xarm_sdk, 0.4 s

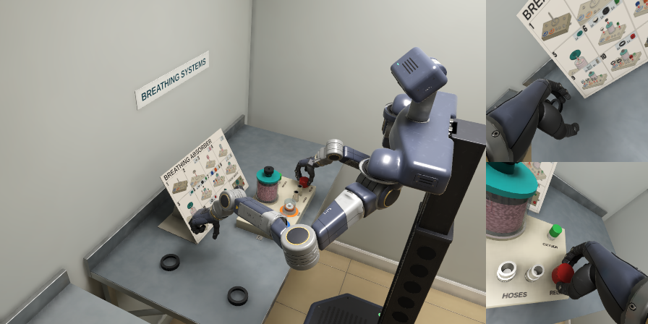R 398 -185 904, 1 1 -100, 91 -42 0, 37, tips 15 19 125, 24 71 125, 6 72 125, -10 43 56, -22 42 51. L 596 320 928, 0 0 -100, -100 0 0, 53, tips 15 -12 124, 23 -80 125, 6 -81 126, -10 -40 66, -21 -39 60. Base. Camera 50 1197 1928, 35 -75 -56, -90 -44 3
right.set_servo_cartesian([397.6, -185.2, 903.7, 179.9, -0.7, 65.2])
right.set_gripper_position(327)
right.move_thumb(15.3, 19.2, 124.6)
right.move_index(23.7, 70.8, 125.3)
right.move_middle(5.9, 71.6, 125.1)
right.move_ring(-10.4, 43.2, 55.7)
right.move_little(-21.9, 41.8, 50.9)
left.set_servo_cartesian([596.2, 320.3, 928.1, 179.8, -0.1, -90.3])
left.set_gripper_position(471)
left.move_thumb(15.2, -12.5, 124.3)
left.move_index(23.5, -80.5, 125.2)
left.move_middle(6.1, -80.9, 125.7)
left.move_ring(-9.7, -40.4, 66.1)
left.move_little(-21.1, -38.8, 59.8)
base.move(0.0, 0.0, 0.0)

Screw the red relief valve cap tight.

right.set_servo_cartesian([396.9, -186.4, 903.9, 179.9, -0.2, 38.8])
right.set_gripper_position(202)
right.move_thumb(15.4, 25.4, 123.5)
right.move_index(23.6, 67.9, 125.1)
right.move_middle(6.1, 69.1, 124.8)
right.move_ring(-10.6, 43.6, 55.4)
right.move_little(-21.5, 41.8, 50.9)
left.set_servo_cartesian([596.2, 320.1, 927.9, 179.8, -0.1, -90.3])
left.set_gripper_position(470)
left.move_thumb(15.3, -12.4, 124.3)
left.move_index(23.4, -80.9, 125.3)
left.move_middle(6.0, -81.7, 125.7)
left.move_ring(-9.8, -40.5, 65.4)
left.move_little(-20.9, -38.7, 59.8)
base.move(0.1, -0.2, 0.0)
